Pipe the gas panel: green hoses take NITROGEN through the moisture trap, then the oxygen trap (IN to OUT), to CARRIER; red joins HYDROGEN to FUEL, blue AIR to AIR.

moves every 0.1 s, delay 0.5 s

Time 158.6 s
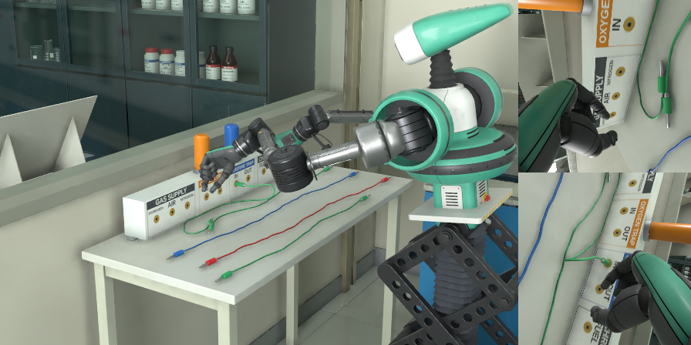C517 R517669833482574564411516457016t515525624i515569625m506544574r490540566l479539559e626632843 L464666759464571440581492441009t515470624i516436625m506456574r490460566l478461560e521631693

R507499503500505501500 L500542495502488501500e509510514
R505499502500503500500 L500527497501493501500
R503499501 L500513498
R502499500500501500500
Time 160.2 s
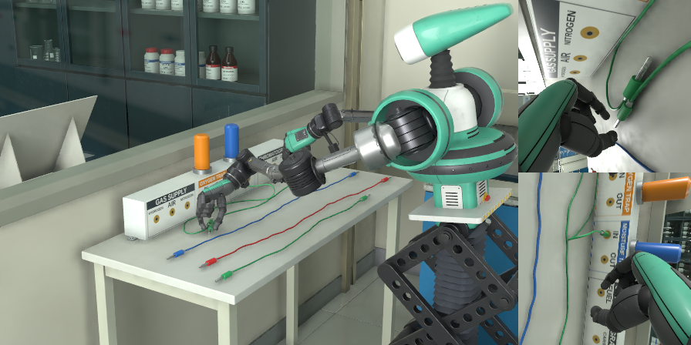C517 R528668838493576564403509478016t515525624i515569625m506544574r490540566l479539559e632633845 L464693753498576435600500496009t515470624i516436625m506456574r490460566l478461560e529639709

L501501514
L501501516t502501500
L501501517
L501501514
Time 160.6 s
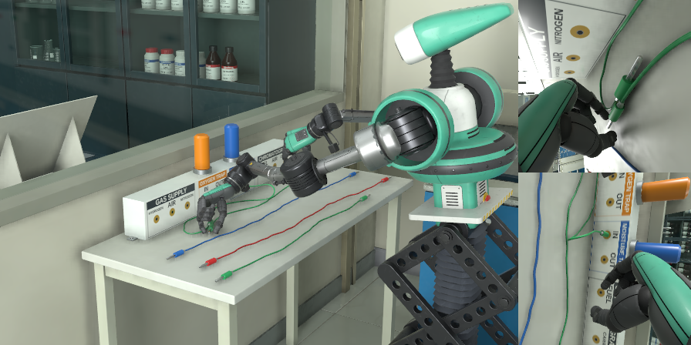C517 R528667837493576564403509478016t515525624i515569625m506544574r490540566l479539559e632633845 L465695753498576435600500496008t514470624i515436625m506456574r490460566l478461560e529640710

L501501511t502500500
L501501506
Lt503500500
hold
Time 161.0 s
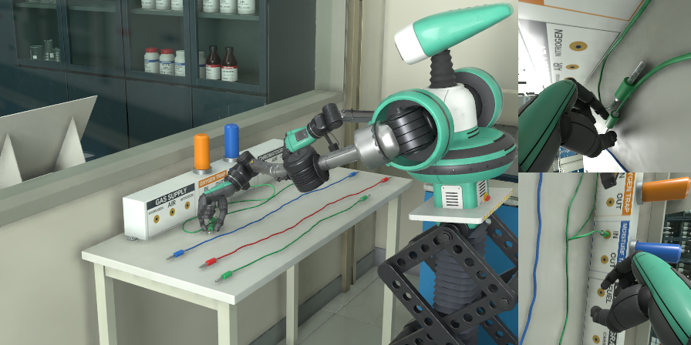C517 R528667837493576564403509478016t515525624i515569625m506544574r490540566l479539559e632633845 L465695760498576435600500497009t514470624i515436625m506456574r490460566l478461560e533638718

hold
Li500500501
Lt501496500i500504500
Li501505500
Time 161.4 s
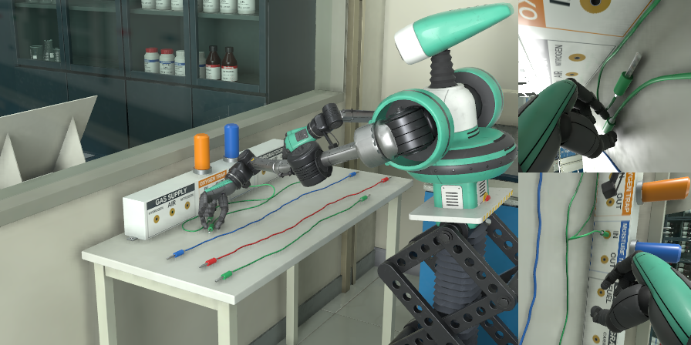C517 R528667838493576564403509478016t515525624i515569625m506544574r490540566l479539559e632633845 L465695763498576435600500497009t514471624i515436625m506456574r490460566l478461560e534637722

Lt501495500i501507500
Lt501496500i501507500
Lt500496500i501508499
Lt500496500i501509499
Lt500496499i501509498l501500499
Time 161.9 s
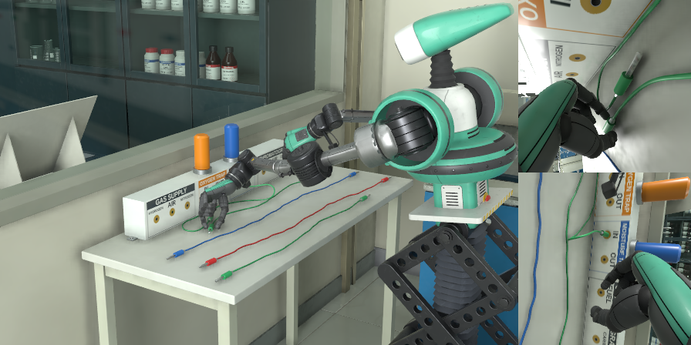C517 R528667838493576564403509478016t515525624i515569625m506544574r490540566l479539559e632633845 L465695763497576435600500496008t514470624i515437626m506457574r490460566l478461560e534637722

Lt501489497i503516495m500500498r500500498l501500497
Lt502482494i504522492m500500497r500500497
Li504522492m500500497
L501498501500502499500m500500497r500500497l501500497
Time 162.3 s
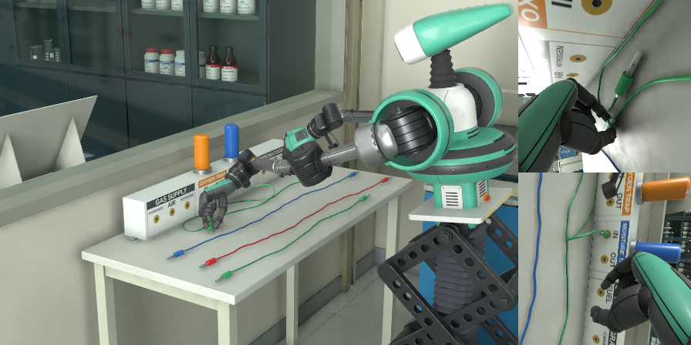C517 R528667838493576564403509478016t515525624i515569625m506544574r490540566l479539559e632633845 L465694763497576435600501496002t515466625i515440627m506457574r490460566l478461560e534637722

L502491504500506498500m500500497r500500497
L503479506498512498500m500500497
L504465507497518498500t503485495i499518493m500500497r500500497l500500498
L507462508496523498500t504486496i498516494m500500497l500500498
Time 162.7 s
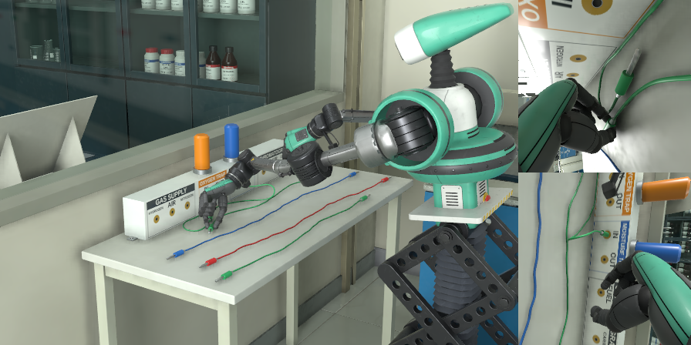C517 R528667837493576564403509478016t515525624i515569625m506544574r490540566l479539559e632633845 L465694763497576435600501496000t515465625i517443627m506457572r490460564l479461557e534637722

L508469509495526498500t504485495i498518493m500500497r500499497l500500498e484492472
L509480511494528497500t504483494i500520492m500500497l500499498
L509488512494528497500t504482494
L510492512495528497500m500499498r499499498
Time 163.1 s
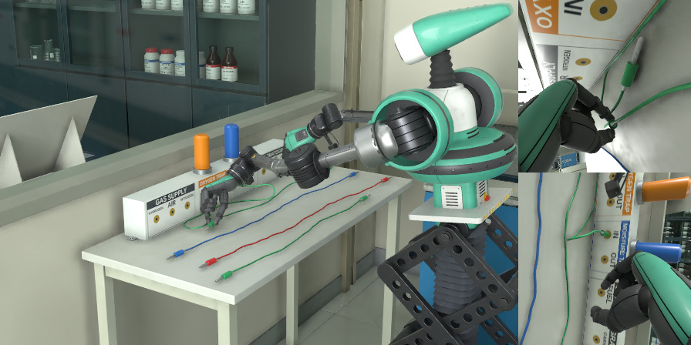C517 R528668838493576564403509478016t515525624i515569625m506544574r490540566l479539559e632633845 L465688765490575435599499484000t512465624i521444627m506456568r490460561l479461555e530636715

L510495511495527497500l500499499
L511498511495527497500
L510498511495528498500r500498499l500499499
L510498511496528498500e495494480
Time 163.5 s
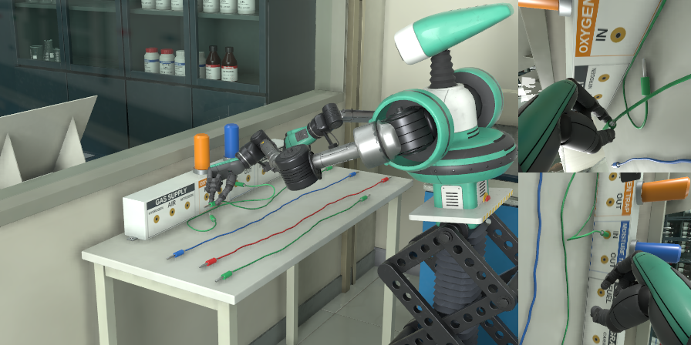C517 R528668838493576564403509478016t515525624i515569625m506544574r490540566l479539559e632633845 L468677769468571437585493449001t513466625i516444627m506456564r490459558l479460552e525634704

L509498510496528497500e495492482
L509498510495528497500
L509498510495528497500
L509498510495527497500
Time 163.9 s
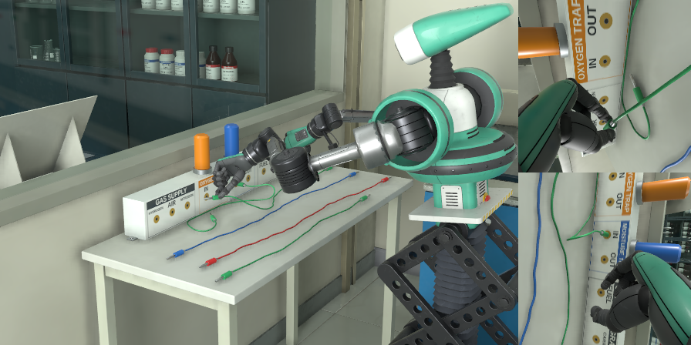C517 R528667838493576564403509478016t515525624i515569625m506544574r490540566l479539559e632633845 L470675774451569447562486423001t513466625i517444627m506455563r490459556l478459551e523634698

L508498510495527497500
L506500510495527497500
L503502510496527498500
L499508510496525498500
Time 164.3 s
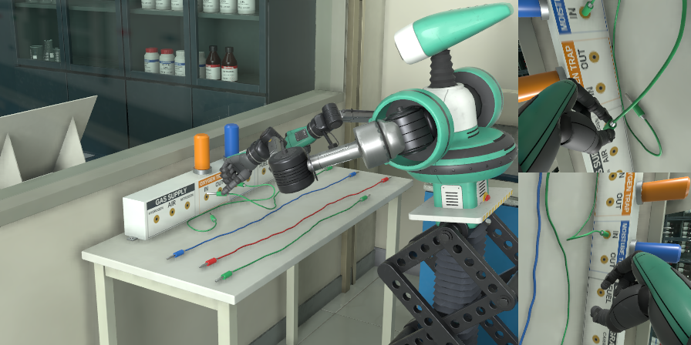C517 R528667838493576564403509478016t515525624i515569625m506544574r490540566l479539559e632633845 L474674780434568469521477405001t513466625i517444627m506455563r490457556l478458551e521631689

L493517510496523497500
L490521509496520498500t505481494
L491519506497514499500
L494512503499508499500
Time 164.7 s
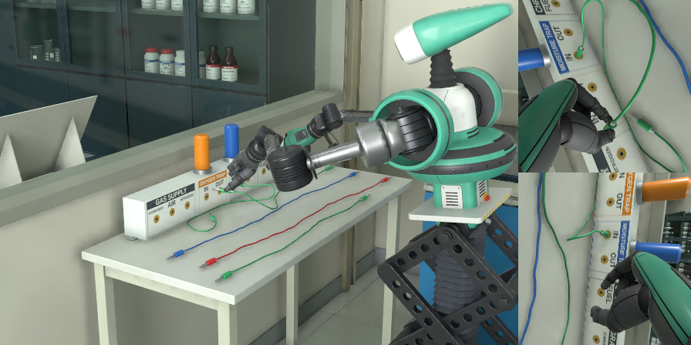C517 R528668838493576564403509478016t515525624i515569625m506544574r490540566l479539559e632633845 L477674785429569488487470405001t513466625i517444627m506455563r490457556l478458551e520629686

L497505501500504499500t504484495i502518493
Lt504489497i501513496
Lt504490497i501511496
Lt503490497m500500501r500500501l500500501
